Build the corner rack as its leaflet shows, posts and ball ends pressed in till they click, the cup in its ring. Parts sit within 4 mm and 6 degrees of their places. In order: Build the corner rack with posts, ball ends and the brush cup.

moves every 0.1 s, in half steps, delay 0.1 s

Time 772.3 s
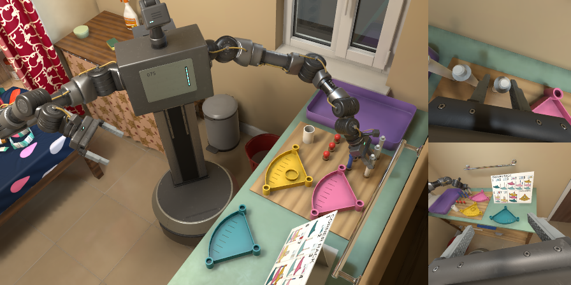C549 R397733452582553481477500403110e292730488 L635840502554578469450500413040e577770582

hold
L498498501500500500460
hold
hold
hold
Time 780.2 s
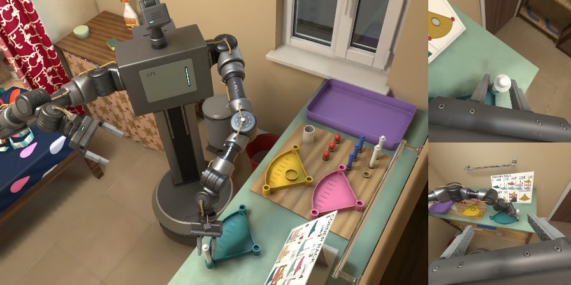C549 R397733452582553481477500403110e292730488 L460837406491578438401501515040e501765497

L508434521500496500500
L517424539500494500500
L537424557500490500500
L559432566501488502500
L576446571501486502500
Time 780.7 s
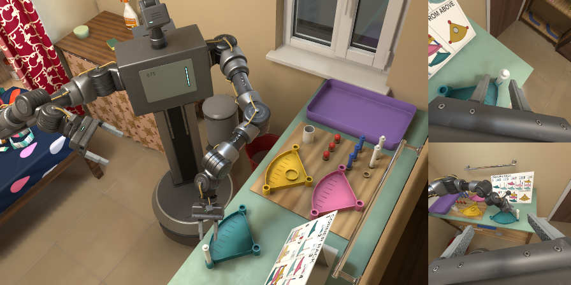C549 R397733452582553481477500403110e292730488 L465820415495578438400501509040e513757498

L587456569502484499500
L591462568502482499500
L595466566502482499500
L598472563503482500500e576464542
L601476564503480500500e574448543
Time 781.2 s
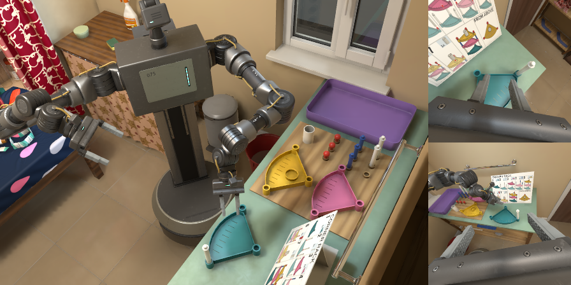C549 R397733452582553481477500403110e292730488 L487809432503578437400500495040e535752507

L603478564502478499500e567434544
L602482563502478499500e560432548
L604482562503476500500e559440556
L607484562503476500500e558446562
L605488563503476500500e553462563
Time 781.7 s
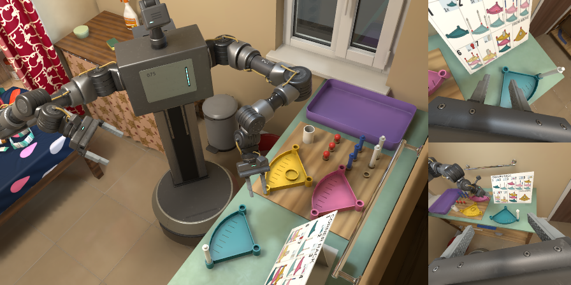C549 R397733452582553481477500403110e292730488 L514803448515578439403500476040e552737520

L606488560500476500500e550464565
L604492559500476500500e547468567
L606492558502476499500
L604494559503476500500
L607496559501474502500
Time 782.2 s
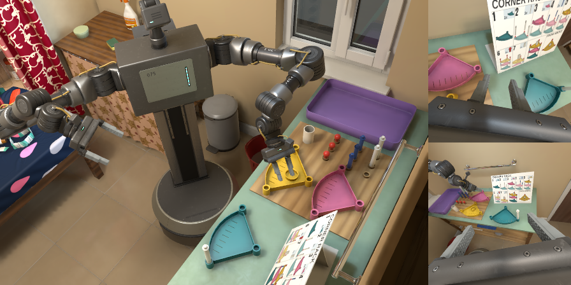C549 R397733452582553481477500403110e292730488 L541800464527578444410500456040e566729538

L606498558500474500500
L607498559502476499500
L604500559502476499500e529502573
L606500558500476500500
L605502556500476500500
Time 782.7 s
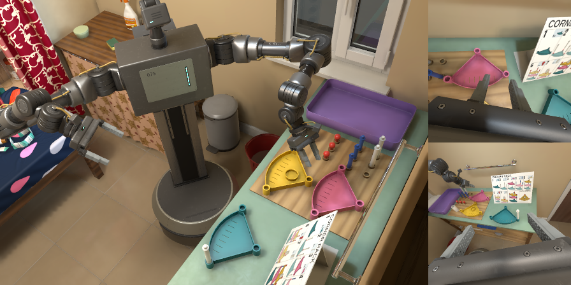C549 R397733452582553481477500403110e292730488 L569800479538579452422500437040e576731558

L605506556500478500500
L606508558500478500500
L606508558500478500500
L603510557499478498500
L602512556499480498500
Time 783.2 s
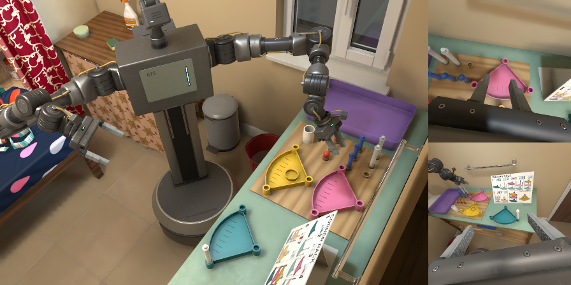C549 R397733452582553481477500403110e292730488 L596802494547579461436499423040e581735577

L605518556502480499500
L604520554500482500500
L601524554500484500500
L598530553499484498500
L597540552499486498500
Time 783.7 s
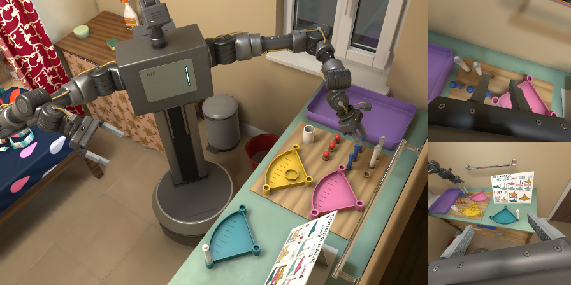C549 R397733452582553481477500403110e292730488 L623807508552579469450500414040e581739589

L588550546500488500500
L566556532500490500500
L539556514499492498500
L517544503
L504528499
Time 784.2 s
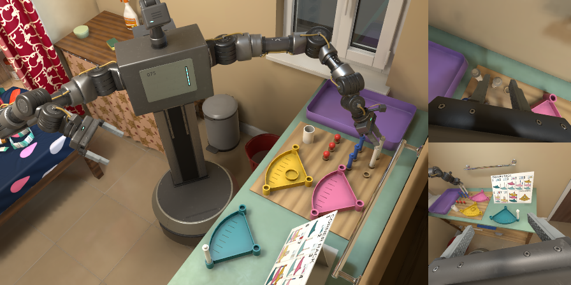C549 R397733452582553481477500403110e292730488 L640820516555579474458500409040e581743590

hold
L500502500
hold
hold
hold
L502516499e499500488
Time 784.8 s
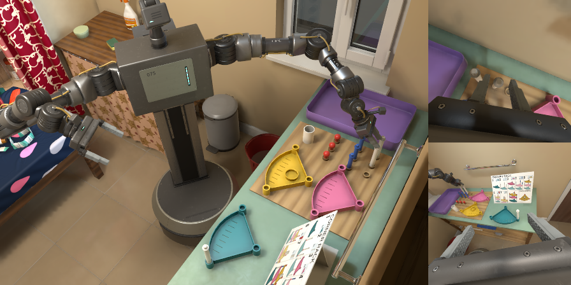C549 R397733452582553481477500403110e292730488 L641823516556579474458500409040e581744589

L503534498e499504481
L507552495
L508564494
L508562494
L507550495
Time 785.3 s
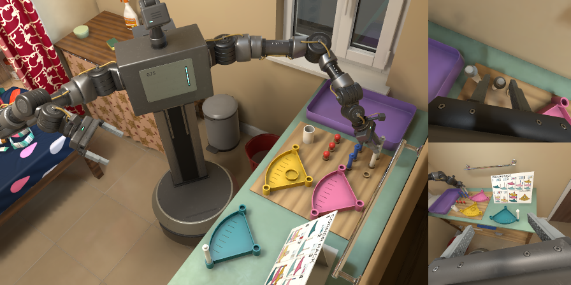C549 R397733452582553481477500403110e292730488 L642832515556579474458500409040e581747584

L503534498500502500500
L503522500
hold
hold
L499500498
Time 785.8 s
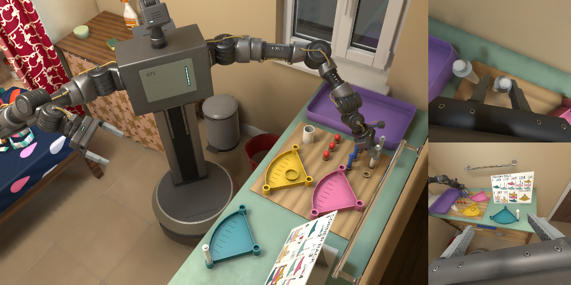C549 R397733452582553481477500403110e292730488 L643841515555579474457500410040e581751579

L499500498500500500460
hold
hold
hold
hold
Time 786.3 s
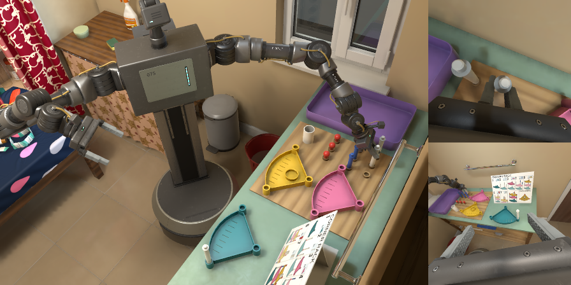C549 R397733452582553481477500403110e292730488 L643841515555579474457500410018e581751579

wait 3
L500478500
L497456500
L487432492500502500500
L473422482500506500500
L450422464500510500500
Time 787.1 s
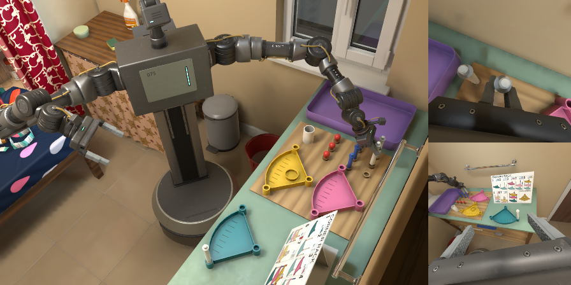C549 R397733452582553481477500403110e292730488 L642833514555579473457500410018e581748583

L434430451501512502500
L422440440503514500500e500474483
L417450436502516499500e499474474
L410460434500516500500
L410464434500518500500
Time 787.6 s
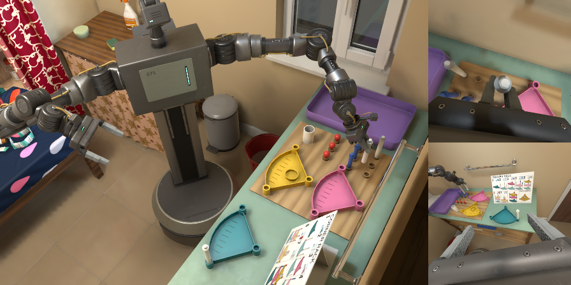C549 R397733452582553481477500403110e292730488 L625816502552579468447500415018e581741582

L410468434500520500500
L408474435501520502500
L407478433501520502500
L408482430500522500500
L405484430500522500500e484482443
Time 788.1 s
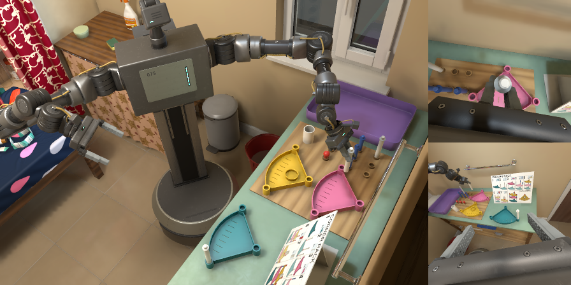C549 R397733452582553481477500403110e292730488 L602808485546579460433501425018e580738572

L406488432500522500500
L403490431498522501500
L403494431500524500500
L404496433500524500500
L404498433501522502500
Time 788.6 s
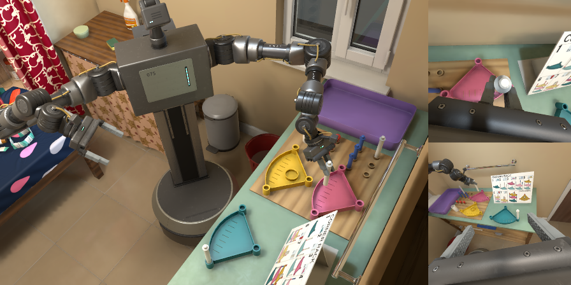C549 R397733452582553481477500403110e292730488 L577805467537579451420501440018e575735555

L404502433501522502500e466496431
L404504433498524501500e465494432
L404506433498524501500
L407508433500522500500
L407514433500520500500
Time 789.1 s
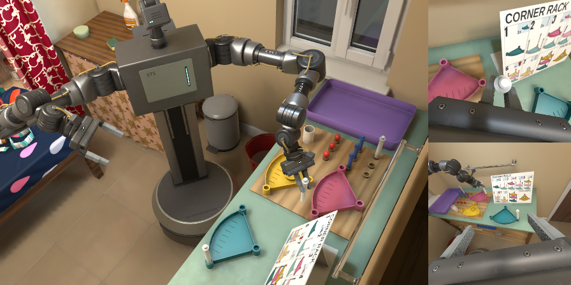C549 R397733452582553481477500403110e292730488 L552806449526579445409500458018e567734538

L405518434500520500500
L405522434498520501500
L408526438500518500500
L410532438499516498500e437520437
L410538438499516498500e432524440
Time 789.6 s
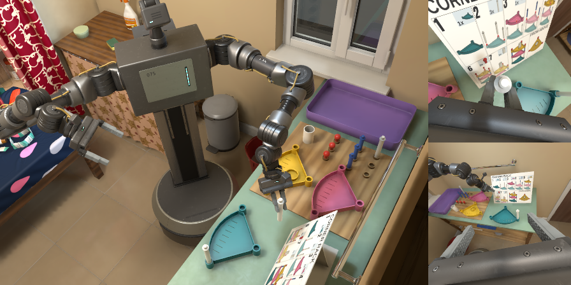C549 R397733452582553481477500403110e292730488 L528811432516579441403500475018e553738520

L416550442498514501500e435536448
L425562448498514501500e437544456
L449562465498510501500
L471556479500506500500
L491542494500504500500
